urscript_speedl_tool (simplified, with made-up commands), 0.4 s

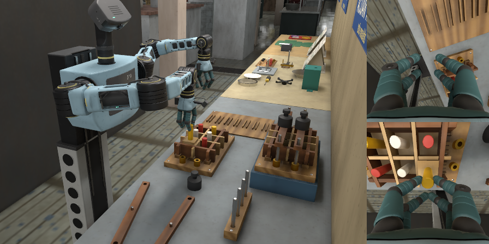R 17 551 1246, 0 100 1, -38 1 -93, 16, tips 19 -16 131, 19 16 131, -19 7 127, -19 -5 127. L 103 476 1589, 0 100 0, 73 0 -69, 28, tips 18 22 131, 19 -22 131, -19 -22 131, -19 21 131. Base. Camera 693, 0 39 92, 100 0 0

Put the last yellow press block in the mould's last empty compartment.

right: speedl(in_tool([0.000, 0.000, 0.025, 0.00, 0.00, 0.00]), a=5)
right: rq_move(252)
right: set_thumb([0.000, 0.000, 0.000])
right: set_index([0.000, 0.000, 0.000])
right: set_middle([0.000, 0.000, 0.000])
right: set_ring([0.000, 0.000, 0.000])
left: speedl(in_tool([0.000, 0.000, 0.000, 0.00, 0.00, 0.00]), a=5)
left: rq_move(191)
left: set_thumb([0.000, 0.000, 0.000])
left: set_index([0.000, 0.000, 0.000])
left: set_middle([0.000, 0.000, 0.000])
left: set_ring([0.000, 0.000, 0.000])
set_base([0.000, 0.000, 0.000])
